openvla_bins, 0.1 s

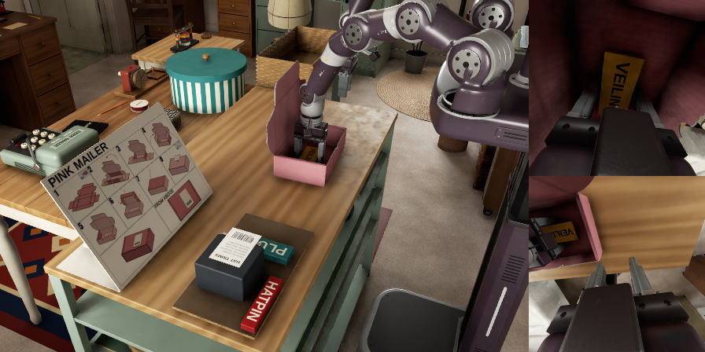R 261 -282 1578, -1 83 56, 36 -52 77, 44. L 144 -62 1545, 0 83 56, 93 21 -31, 65. Base. Camera 1689, 0 -83 -56

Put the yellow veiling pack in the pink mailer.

128 128 128 128 128 128 120 128 128 128 128 128 128 179 128 128 128
